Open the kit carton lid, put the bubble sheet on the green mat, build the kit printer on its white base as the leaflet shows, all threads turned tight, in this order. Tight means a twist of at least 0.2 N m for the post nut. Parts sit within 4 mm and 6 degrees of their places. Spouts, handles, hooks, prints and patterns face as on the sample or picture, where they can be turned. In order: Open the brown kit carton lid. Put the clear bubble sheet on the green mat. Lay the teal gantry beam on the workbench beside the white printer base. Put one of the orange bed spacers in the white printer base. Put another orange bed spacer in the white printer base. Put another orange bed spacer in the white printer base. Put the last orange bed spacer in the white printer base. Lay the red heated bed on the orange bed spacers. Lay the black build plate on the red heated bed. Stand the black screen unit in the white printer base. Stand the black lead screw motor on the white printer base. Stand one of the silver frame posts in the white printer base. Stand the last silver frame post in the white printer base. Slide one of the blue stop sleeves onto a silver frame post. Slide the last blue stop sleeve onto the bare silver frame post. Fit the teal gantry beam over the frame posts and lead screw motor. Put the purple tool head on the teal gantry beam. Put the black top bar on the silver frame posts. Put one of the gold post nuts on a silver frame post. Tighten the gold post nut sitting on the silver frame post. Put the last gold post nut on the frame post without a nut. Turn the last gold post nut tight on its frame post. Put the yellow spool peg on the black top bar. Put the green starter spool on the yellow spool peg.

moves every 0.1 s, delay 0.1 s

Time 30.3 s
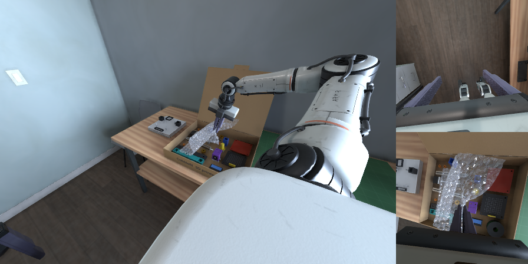C535 R517602398487595529585526454004e580522329 L394607257500600500550500587128e392550182 E440534

R471466518508500504500
R471465517508500504500
R471465517508500504500
R473464517509500504500
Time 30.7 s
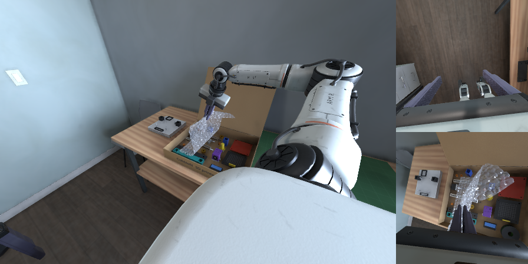C535 R505587406482590540583536457004e577525333 L394607257500600500550500587128e392550182 E440534

R474462516509500505500
R478459514510500505500
R482457512511500505500
R487454510511500505500e494510506
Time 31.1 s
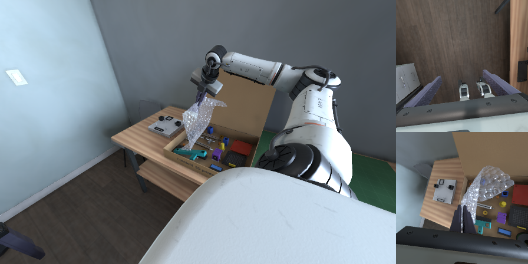C535 R493567413475581553580548464004e572531339 L394607257500600500550500587128e392550182 E440534

R492452507511500505500
R497450505511500506500
R500450503512500506500
R501450503512500505500
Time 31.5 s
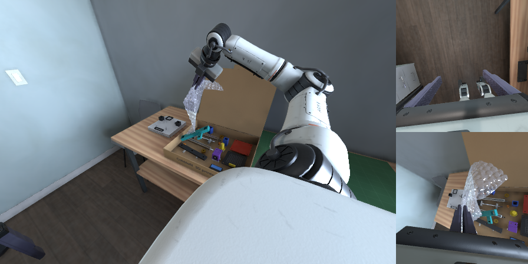C535 R491548416470571564576559471004e571533340 L394607257500600500550500587128e392550182 E440534

R501451503511500505500
R502454504511500505500
R502456505511500505500
R501466504508500504500
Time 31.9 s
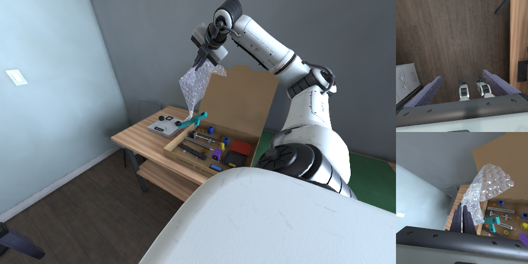C535 R492527417465556575571568482004e572531339 L394607257500600500550500587128e392550182 E440534

R501479503505500503500
R500490502
hold
R500499500
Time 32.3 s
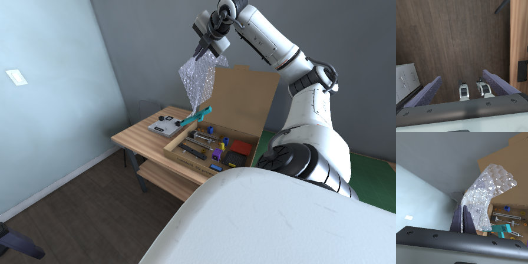C535 R493519418464550578569571486004e572530339 L394607257500600500550500587128e392550182 E440534

hold
hold
hold
hold
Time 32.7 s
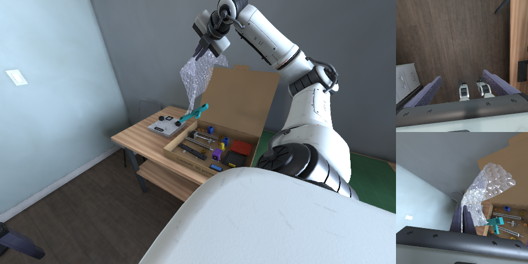C535 R493519418464550578569571486004e572529339 L394607257500600500550500587128e392550182 E440534

hold
hold
hold
hold
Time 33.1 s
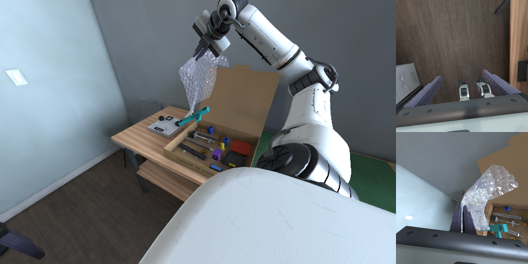C535 R493519418464550578569571486004e572529339 L394607257500600500550500587128e392550182 E440534

hold
hold
hold
hold
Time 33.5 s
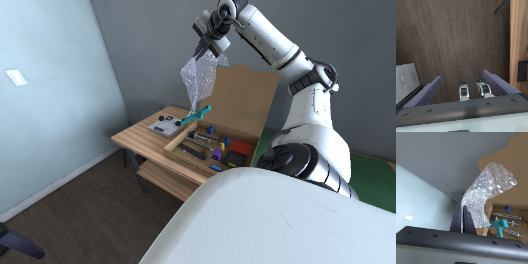C535 R493519418464550578569571486004e572529339 L394607257500600500550500587128e392550182 E440534

hold
hold
hold
hold
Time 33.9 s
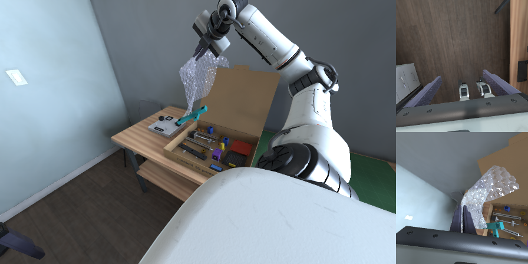C535 R493519418464550578569571486004e572529339 L394607257500600500550500587128e392550182 E440534

hold
hold
hold
hold
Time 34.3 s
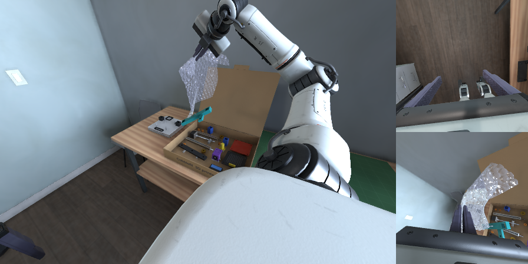C535 R493519418464550578569571486004e572529339 L394607257500600500550500587128e392550182 E440534

hold
hold
hold
hold
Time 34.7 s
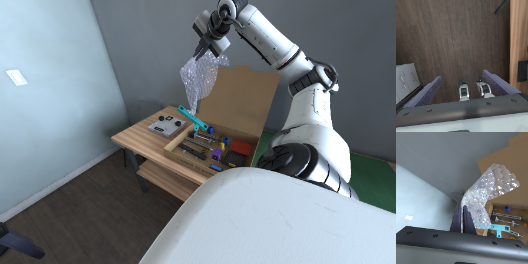C535 R493519418464550578569571486004e572529339 L394607257500600500550500587128e392550182 E440534

hold
hold
hold
hold
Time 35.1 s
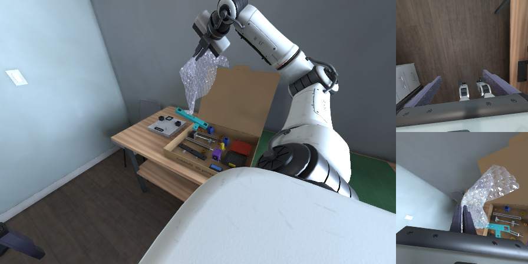C535 R493519418464550578569571486004e572529339 L394607257500600500550500587128e392550182 E440534

hold
hold
hold
hold
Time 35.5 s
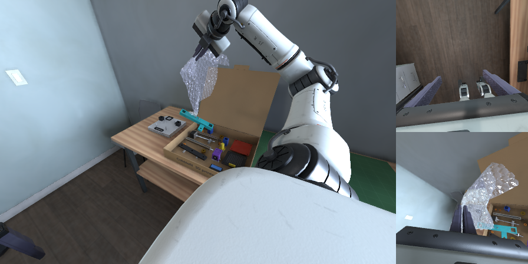C535 R493519418464550578569571486004e572529339 L394607257500600500550500587128e392550182 E440534

hold
hold
hold
hold
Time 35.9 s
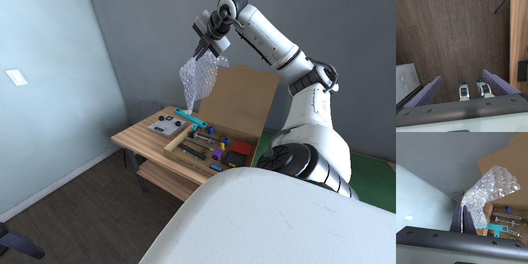C535 R493519418464550578569571486004e572529339 L394607257500600500550500587128e392550182 E440534

hold
hold
hold
hold
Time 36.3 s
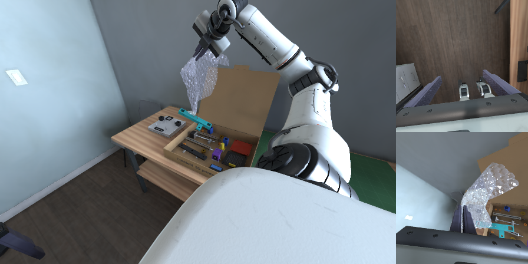C535 R493519418464550578569571486004e572529339 L394607257500600500550500587128e392550182 E440534

hold
hold
hold
hold
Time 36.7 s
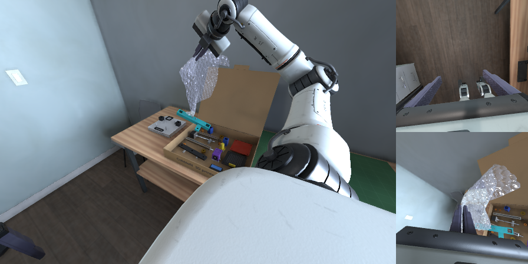C535 R493519418464550578569571486004e572529339 L394607257500600500550500587128e392550182 E440534

hold
hold
hold
hold
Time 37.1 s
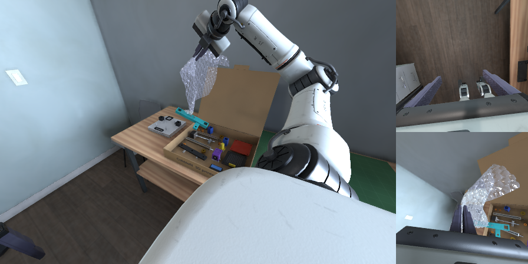C535 R493519418464550578569571486004e572529339 L394607257500600500550500587128e392550182 E440534

hold
hold
hold
hold
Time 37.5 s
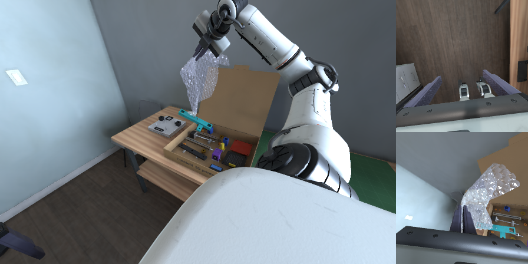C535 R493519418464550578569571486004e572529339 L394607257500600500550500587128e392550182 E440534

hold
hold
hold
B494500500
